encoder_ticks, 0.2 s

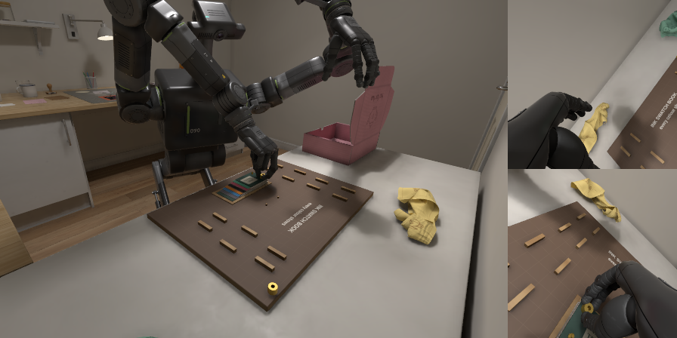R joints 166 0 -133 121 80 -26 97, 449 58 805, -1 0 -100, 86 51 -1, 6, tips 14 35 124, 24 57 125, 6 57 125, -10 43 56, -22 42 51. L joints 148 44 -85 94 93 -97 50, 542 209 1068, 0 0 -100, -100 0 0, 96, tips 15 12 123, 21 -106 124, 4 -106 125, -13 -107 122, -28 -104 102. Torso joints 95. Camera 1016 -289 1121, -79 44 -42, 47 88 4
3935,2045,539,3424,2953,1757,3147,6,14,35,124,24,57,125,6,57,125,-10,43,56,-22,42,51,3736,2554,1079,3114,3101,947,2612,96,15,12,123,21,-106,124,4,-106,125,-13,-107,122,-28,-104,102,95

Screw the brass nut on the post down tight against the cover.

3873,2018,656,3385,3044,1456,3349,0,18,51,119,22,50,123,6,50,122,-10,43,56,-21,42,51,3739,2554,1080,3113,3102,945,2610,96,15,12,123,21,-106,124,4,-106,125,-13,-107,122,-28,-104,102,93
